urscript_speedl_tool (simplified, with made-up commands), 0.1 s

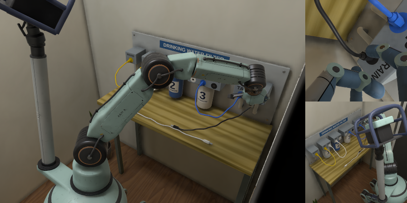R 441 619 847, 35 80 49, 45 -60 66, 36, tips 0 28 103, 21 12 147, -21 12 146. Base. Camera 821, -1 58 81, 100 1 0

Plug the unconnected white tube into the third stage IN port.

speedl(in_tool([0.057, -0.049, -0.188, 0.00, -0.31, 0.43]), a=5)
rq_move(191)
set_thumb([0.000, 0.000, 0.000])
set_index([0.000, 0.000, 0.000])
set_middle([0.000, 0.000, 0.000])
set_base([0.000, 0.000, 0.00])
